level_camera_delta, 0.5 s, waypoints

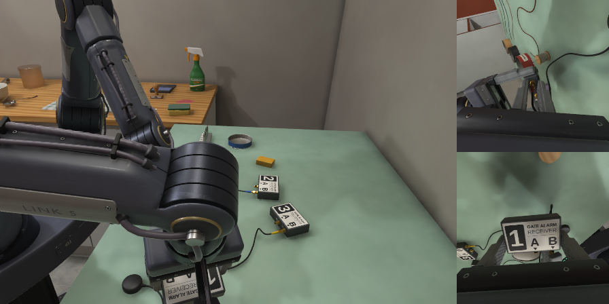R -52 360 311, -13 91 38, -95 0 -31, 84. L -90 349 334, 28 41 -87, 25 84 48, 15. Camera 467, 0 46 89, 100 -1 0

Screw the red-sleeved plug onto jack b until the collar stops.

R500500500500500500488 L499500500466450606500
